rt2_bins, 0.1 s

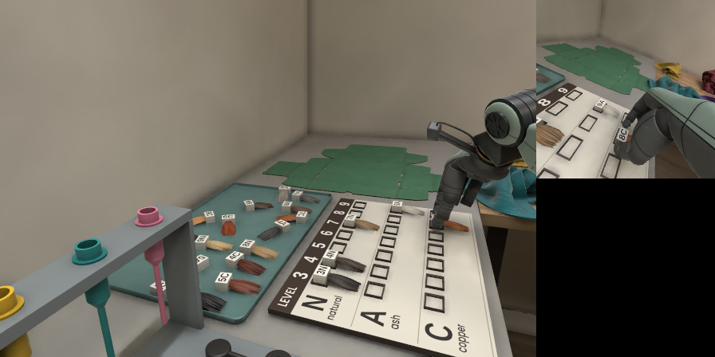R 506 -26 838, 20 20 -96, 71 -71 0, 18, tips 19 30 148, 21 82 150, 8 52 82, -14 48 73. Base. Camera -7 514 1149, 89 -32 -32, -35 -94 -3

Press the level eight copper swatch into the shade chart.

0 124 130 132 132 132 128 216 128 128 128 128 128 128 128 127 129 128 128 129 128 128 128
